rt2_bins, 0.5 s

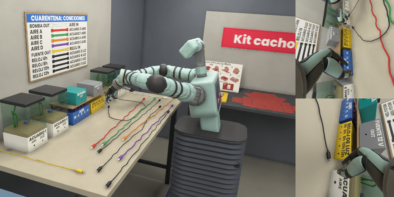R 714 -48 895, 36 -32 -88, 67 75 0, 9, tips 12 24 105, 13 55 106, 6 37 62. L 569 301 991, 29 30 -91, -71 71 0, 8, tips 13 -25 104, 13 -55 106, 5 -37 63. Base. Camera -112 1672 1501, 29 -91 -30, -94 -32 7

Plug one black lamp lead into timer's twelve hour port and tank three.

0 126 161 122 139 141 77 225 128 128 128 128 128 128 128 128 128 128 128 128 128 128 128 229 128 128 128 128 128 128 128 128 128 128 128 128
